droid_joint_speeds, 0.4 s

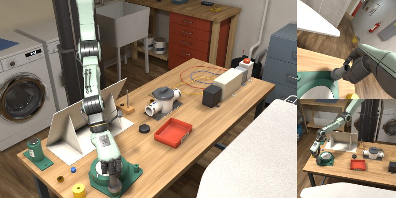R joints 21 44 41 11 -48 -19, 810 -226 980, 1 -2 -100, 99 -12 1, 13, tips 13 34 148, 26 77 150, 8 54 84, -13 50 75. Torso joints 832. Base. Camera 1599 -528 1819, -73 43 -53, 51 86 -1

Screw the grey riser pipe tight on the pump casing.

[0.00, 0.00, -0.01, 0.00, 0.00, 0.00, 0.86, 0.003, -0.033, 0.003, -0.011, 0.032, 0.005, 0.000, 0.000, 0.000, 0.000, 0.000, 0.000, 0.000, 0.000, 0.000, 0.000]
